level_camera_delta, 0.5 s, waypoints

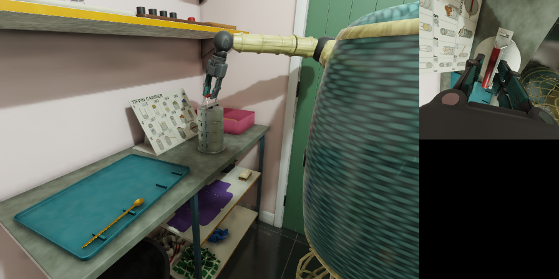R -1 182 1052, -26 96 14, 83 29 -47, 30. Base. Camera 471, -1 37 93, 100 3 0

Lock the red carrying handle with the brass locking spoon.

R480470460500500500510 B500500500
